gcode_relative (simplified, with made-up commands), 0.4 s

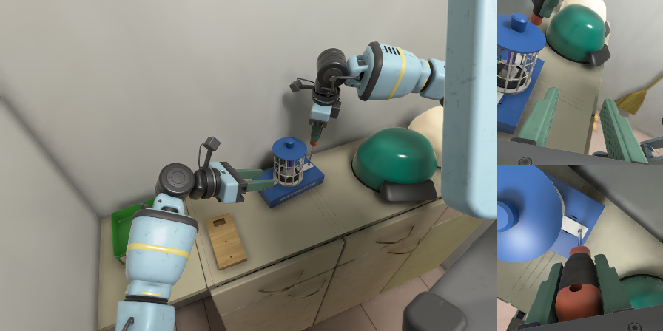R 593 -173 191, 10 -2 -100, 58 -81 7, 31. L 523 76 219, -19 -91 -36, -97 10 24, 44. Base. Camera 176 323 690, 61 -37 -71, -57 -82 -6

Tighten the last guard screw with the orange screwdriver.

T1 G91 G1 X0.2 Y-0.3 Z0.4 A-3.6 B2.5 C46.4 S0.5
